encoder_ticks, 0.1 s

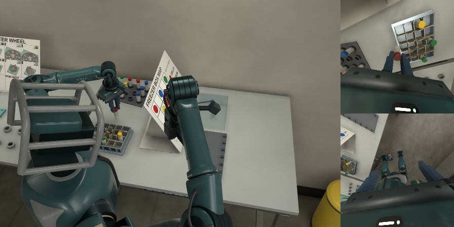R joints 135 33 -83 94 -46 115 -106, 328 -128 447, 0 0 -100, 0 -100 0, 110. L joints 91 98 -85 116 -88 95 -54, 316 465 141, 0 0 -100, -95 -30 0, 19. Torso joints 405. Base. Camera 37 -637 1122, 33 66 -68, 88 -47 -2
3581,2419,1108,3115,1519,3361,842,110,3083,3164,1077,3370,1049,3132,1433,19,405,0,0,2048

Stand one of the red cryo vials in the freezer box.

3581,2419,1108,3115,1519,3360,842,110,3099,3173,1084,3487,1076,3143,1474,13,406,0,0,2048
